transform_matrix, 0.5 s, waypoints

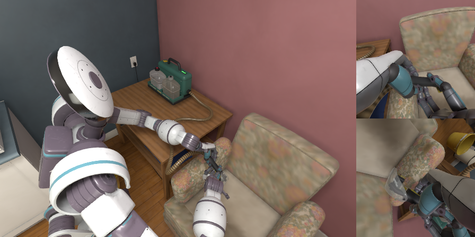R 706 -104 747, 84 51 -18, -43 44 -78, 31, tips 21 30 153, 29 83 154, 6 80 153. L 692 -63 789, 11 -38 -92, -91 -42 6, 25, tips 22 -32 153, 28 -79 154, 6 -75 155. Base. Camera 198 -586 1797, 32 66 -68, 90 -43 0
right matrix: 0.318 -0.435 0.842 0.706 -0.738 0.444 0.508 -0.104 -0.595 -0.784 -0.180 0.747; gripper: 0.031; thumb: 0.021 0.030 0.153; index: 0.029 0.083 0.154; middle: 0.006 0.080 0.153
left matrix: 0.410 -0.905 0.111 0.692 -0.825 -0.420 -0.377 -0.063 0.388 0.063 -0.919 0.789; gripper: 0.025; thumb: 0.022 -0.032 0.153; index: 0.028 -0.079 0.154; middle: 0.006 -0.075 0.155
base: 0.000 0.000 0.000

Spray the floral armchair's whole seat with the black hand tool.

right matrix: 0.326 -0.425 0.844 0.727 -0.745 0.434 0.506 -0.143 -0.582 -0.794 -0.175 0.744; gripper: 0.017; thumb: 0.021 0.066 0.141; index: 0.029 0.059 0.146; middle: 0.006 0.076 0.152
left matrix: 0.410 -0.905 0.117 0.713 -0.823 -0.422 -0.380 -0.100 0.393 0.059 -0.918 0.786; gripper: 0.011; thumb: 0.028 -0.067 0.140; index: 0.028 -0.056 0.145; middle: 0.007 -0.066 0.150
base: 0.000 0.001 0.000
